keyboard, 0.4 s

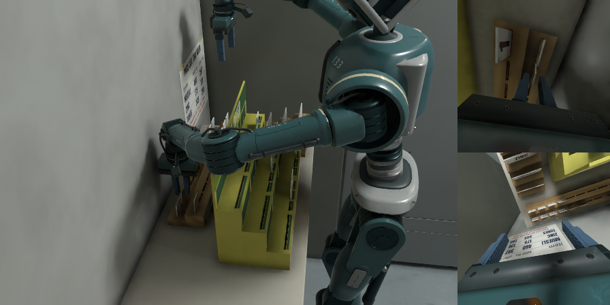R -39 575 1460, 1 100 0, -27 0 -96, 110. L -186 857 1081, -1 100 1, -98 -1 18, 20. Base. Camera 922, -3 56 83, 100 6 0

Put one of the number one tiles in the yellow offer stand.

L> f1 x20
